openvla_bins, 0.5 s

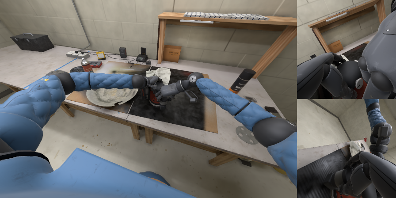R 96 4 620, -10 43 89, -99 -6 -8, 41, tips 16 16 124, 26 74 124, 6 73 125, -14 43 57. L 63 -70 677, 36 52 77, -35 84 -41, 71, tips 17 -5 124, 28 -97 124, 6 -89 125, -16 -85 121. Camera 562, 0 -69 -73

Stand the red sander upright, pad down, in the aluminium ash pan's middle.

129 128 128 128 128 128 169 129 118 127 129 140 128 128 140 128 128 127 132 128 128 128 128 128 128 150 128 128 128 128 128 128 128 128 128 128 128 128
